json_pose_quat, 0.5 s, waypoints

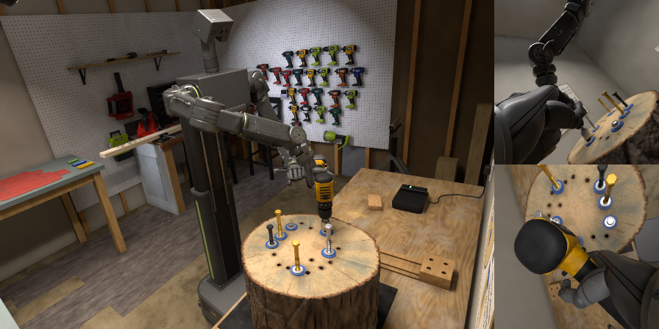R 649 -41 1097, 81 44 -38, -20 -41 -89, 4, tips 28 29 93, 20 55 85, 4 36 75, -8 29 69, -24 42 68. L 483 -36 1039, 55 -61 -57, -38 42 -82, 0, tips 29 -55 86, 17 -35 54, 5 -34 54, -8 -32 49, -19 -32 46. Base. Camera 1113 -817 1566, -69 61 -38, 70 71 -12
{"right": {"position": [0.649, -0.041, 1.097], "rotation": [0.436, -0.764, 0.328, -0.345], "gripper": 0.004, "thumb": [0.028, 0.029, 0.093], "index": [0.020, 0.055, 0.085], "middle": [0.004, 0.036, 0.075], "ring": [-0.008, 0.029, 0.069], "little": [-0.024, 0.042, 0.068]}, "left": {"position": [0.483, -0.036, 1.039], "rotation": [0.166, -0.316, 0.827, -0.434], "gripper": 0.000, "thumb": [0.029, -0.055, 0.086], "index": [0.017, -0.035, 0.054], "middle": [0.005, -0.034, 0.054], "ring": [-0.008, -0.032, 0.049], "little": [-0.019, -0.032, 0.046]}, "base": [0.000, 0.000, 0.000]}

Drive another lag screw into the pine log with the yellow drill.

{"right": {"position": [0.646, -0.042, 1.099], "rotation": [0.432, -0.771, 0.328, -0.335], "gripper": 0.000, "thumb": [0.026, 0.068, 0.073], "index": [0.015, 0.038, 0.043], "middle": [0.003, 0.035, 0.043], "ring": [-0.008, 0.035, 0.038], "little": [-0.018, 0.034, 0.037]}, "left": {"position": [0.482, -0.035, 1.040], "rotation": [0.164, -0.315, 0.829, -0.433], "ring": [-0.008, -0.032, 0.050], "little": [-0.018, -0.032, 0.046]}}
